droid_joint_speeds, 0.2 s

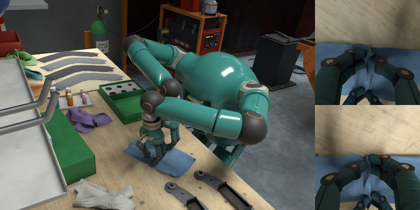R joints 140 26 -92 88 -68 74 158, 434 124 16, 3 6 -100, -33 94 4, 0, tips 0 -7 143, 12 9 145, -12 9 145. L joints 117 62 -75 95 -77 95 -11, 524 156 16, -6 2 -100, 33 -94 -4, 0, tips 0 8 143, 12 -9 145, -12 -9 145. Torso joints 374. Base. Camera 978 697 654, -56 -66 -51, -79 61 7

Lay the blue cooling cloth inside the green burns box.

[0.04, 0.02, 0.04, -0.02, 0.04, 0.06, -0.02, 1.00, 0.000, 0.000, 0.000, 0.000, 0.000, 0.000, 0.000, 0.000, 0.000, 0.05, 0.01, 0.03, -0.01, 0.04, 0.06, 0.00, 1.00, 0.000, 0.000, 0.000, 0.000, 0.000, 0.000, 0.000, 0.000, 0.000, 0.000, 0.000, 0.000, 0.00]
